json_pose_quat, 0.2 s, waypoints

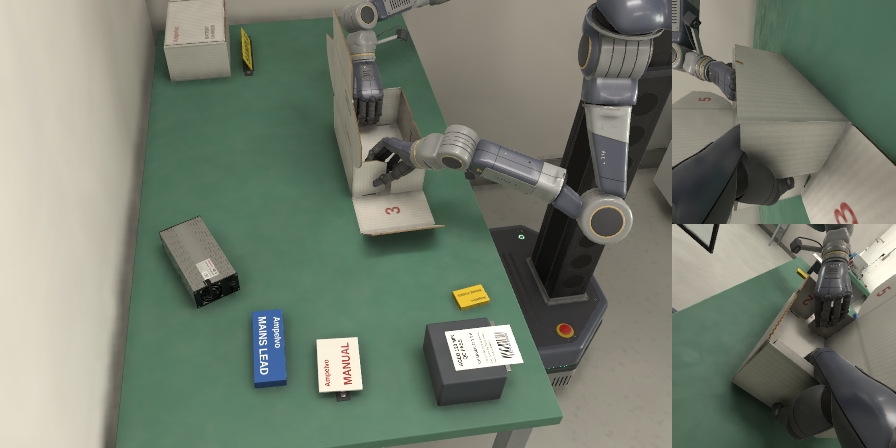R 439 -132 28, 2 1 -100, -2 100 1, 4, tips 15 36 123, 21 55 125, 4 56 124, -12 56 121, -27 55 109. L 469 105 41, 66 1 -75, -2 100 0, 0, tips 13 -41 124, 22 -53 126, 6 -52 125, -13 -51 122, -27 -50 109. Base. Camera 705 1146 1019, -9 -68 -72, -99 15 -1
{"right": {"position": [0.439, -0.132, 0.028], "rotation": [0.009, -0.010, 1.000, 0.005], "gripper": 0.004, "thumb": [0.015, 0.036, 0.123], "index": [0.021, 0.055, 0.125], "middle": [0.004, 0.056, 0.124], "ring": [-0.012, 0.056, 0.121], "little": [-0.027, 0.055, 0.109]}, "left": {"position": [0.469, 0.105, 0.041], "rotation": [0.351, -0.009, 0.936, 0.001], "gripper": 0.000, "thumb": [0.013, -0.041, 0.124], "index": [0.022, -0.053, 0.126], "middle": [0.006, -0.052, 0.125], "ring": [-0.013, -0.051, 0.122], "little": [-0.027, -0.050, 0.109]}, "base": [0.000, 0.000, 0.000]}

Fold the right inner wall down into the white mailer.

{"right": {"position": [0.439, -0.136, 0.012], "rotation": [0.002, -0.008, 1.000, 0.002], "gripper": 0.000, "thumb": [0.016, 0.045, 0.121], "index": [0.020, 0.049, 0.123], "middle": [0.004, 0.053, 0.124], "ring": [-0.012, 0.055, 0.121], "little": [-0.027, 0.054, 0.109]}, "left": {"position": [0.470, 0.105, 0.034], "rotation": [0.357, -0.003, 0.934, -0.006], "thumb": [0.021, -0.082, 0.100], "index": [0.018, -0.027, 0.114], "middle": [0.005, -0.044, 0.120], "ring": [-0.012, -0.046, 0.119], "little": [-0.027, -0.049, 0.108]}}
